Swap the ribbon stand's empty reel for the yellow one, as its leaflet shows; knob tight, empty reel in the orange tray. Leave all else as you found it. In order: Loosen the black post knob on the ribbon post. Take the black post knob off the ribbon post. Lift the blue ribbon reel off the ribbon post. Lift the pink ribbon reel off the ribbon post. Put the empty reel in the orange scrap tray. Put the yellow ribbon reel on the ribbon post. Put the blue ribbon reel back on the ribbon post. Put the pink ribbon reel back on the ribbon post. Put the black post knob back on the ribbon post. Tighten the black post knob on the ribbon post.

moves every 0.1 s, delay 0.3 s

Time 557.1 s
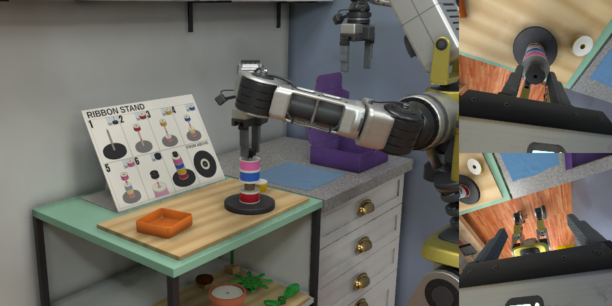C514 R592546667500600500570500572110e663505671 L514596622500600500556500583044e515546549

hold
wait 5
L500500500500499500500
L500500500500487500500
L500500500500472500500
L500500500500458500500e502493501
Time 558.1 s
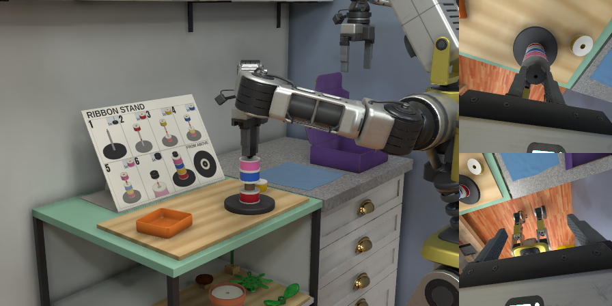C514 R592546667500600500570500572110e663505671 L514596622500600500556500583031e515546549

L500500500499450500500
L500501500499446500500
L500501500500446500500
L500501499500446500500
L500501499500445500500e502493500
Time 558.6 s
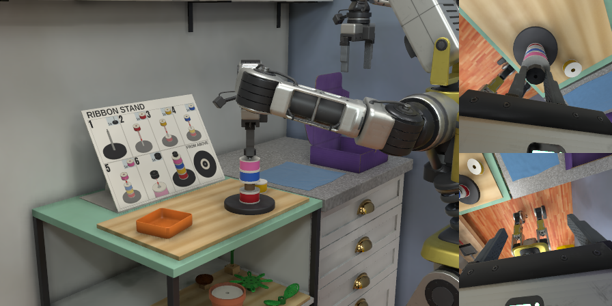C514 R592546667500600500570500572110e663506671 L514596622500600500493500600031e516544549

L500501499499445499500
L500501499500445499500
L500501499500445500500
L501501499500445500500e502493501
L501501499500445499500
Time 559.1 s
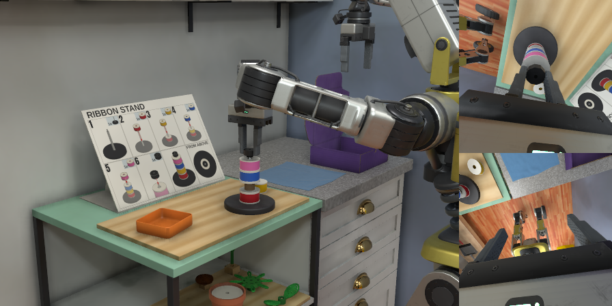C514 R593546667500600500570500572110e663506671 L514596622500600500412500547031e517541549

L501501499500446499500
L501501499500446500500
L501501499500445499500e503492500
L501501499500445499500
L501501499500445500500
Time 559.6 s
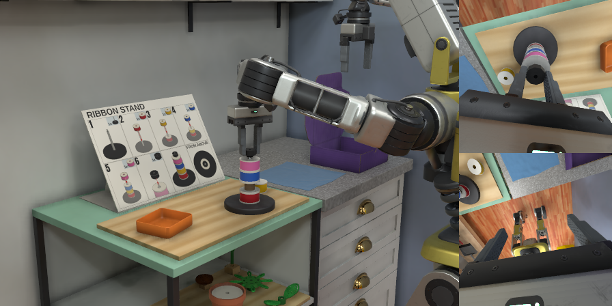C514 R592546667500600500570500572110e663505671 L514596622500600500413500450031e518539550

L502501499500445499500
L502501499500446499500
L502501500500446500500e504491501
L502501500500445500500
L502501500500445499500
